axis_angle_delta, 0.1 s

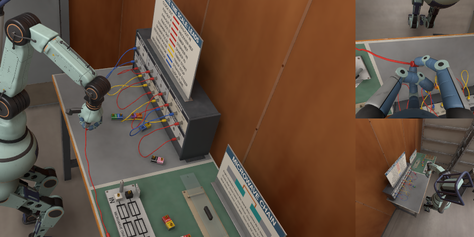R 243 -215 181, -11 18 -98, 51 85 10, 17, tips 0 28 101, 11 1 143, -10 1 142. Base. Camera -18 -1400 1418, 36 64 -68, 92 -36 16

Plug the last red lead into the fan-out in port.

position: 2.1 4.5 0.7; rotation: -0.96 -0.11 -0.25 3.8; gripper: 1.4; thumb: 0.0 0.0 0.0; index: -1.9 -0.3 -1.1; middle: 2.0 -0.1 -1.2
base: 0.0 0.0 0.0
